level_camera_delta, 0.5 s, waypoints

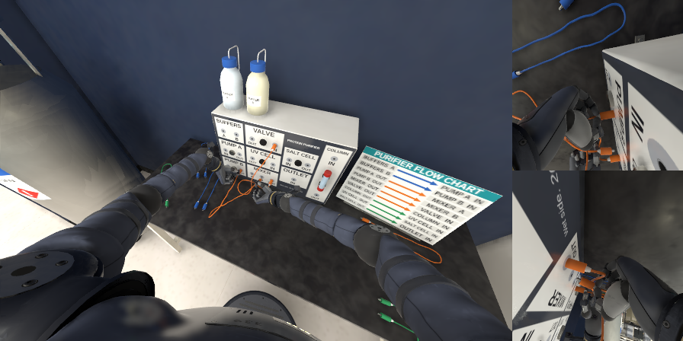R -8 665 500, -66 -13 74, -18 98 2, 0, tips 17 37 107, 19 52 108, 7 45 65, -10 43 57, -22 41 52. L -82 675 557, 92 38 10, 38 -93 1, 0, tips 15 -37 106, 19 -54 107, 7 -45 63, -10 -43 56, -22 -42 51. Base. Head 14 49. Camera 767, 0 75 66, 100 0 0

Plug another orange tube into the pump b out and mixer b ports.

R500503504500500500500t501506497i501495497m500500500r500500499l501500499 L498499497501500499500t503492496i501509497m500500500r500500500l500500500 B501500499 E499500
